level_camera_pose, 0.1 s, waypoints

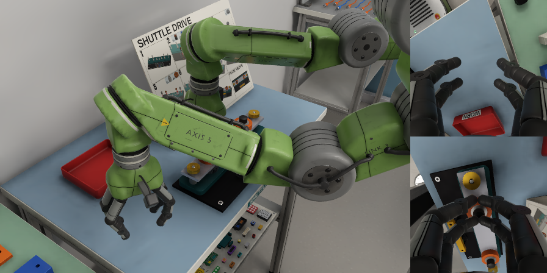R 5 551 708, 0 100 -1, -71 0 71, 0, tips 18 -9 144, 18 7 143, -18 7 143, -18 -7 143. L -112 566 501, 0 100 1, -89 1 -45, 52, tips 19 34 147, 18 -34 147, -18 -34 147, -18 34 147. Base. Camera 1530, 1 59 80, 100 -2 0
R501638427500600499429500571000t500500500i500500500m500500500r500500500 L472641375500600501411501455052t500500500i500500500m500500500r500500500 B500500500

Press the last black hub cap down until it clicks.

R502638427t500499501i500502502m500501502r500498502 L472641375500600500410500456053
